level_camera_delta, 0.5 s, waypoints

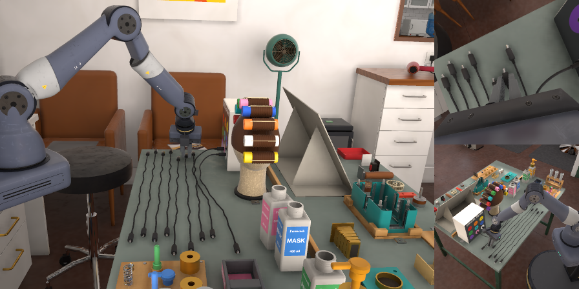R -96 519 1404, 1 92 39, 100 0 -3, 12. Base. Camera 545, 1 32 95, 100 -4 0

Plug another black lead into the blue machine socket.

R524426471500568499488
